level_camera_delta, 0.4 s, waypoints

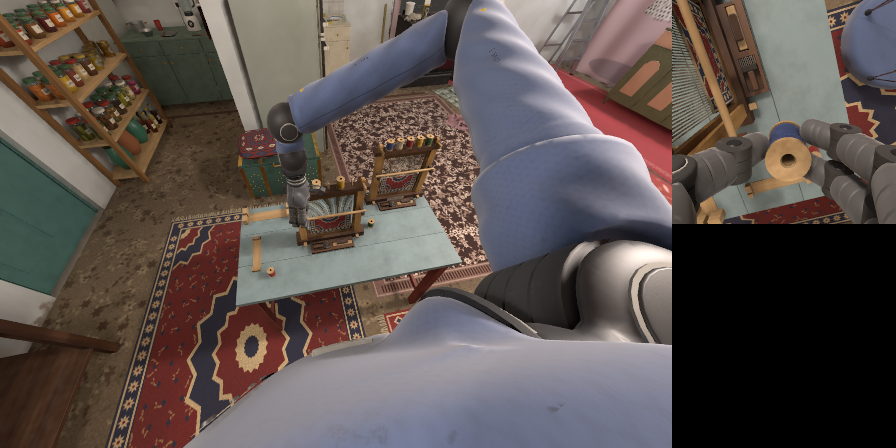R -121 646 504, -1 100 0, -14 0 -99, 22, tips 0 -23 176, 15 22 178, -15 22 178. Base. Head -23 53. Camera 998, 0 81 59, 100 0 0

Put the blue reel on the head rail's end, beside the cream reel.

R500433583500473499485t500509497i500494498m500494498 B500500500 E500500
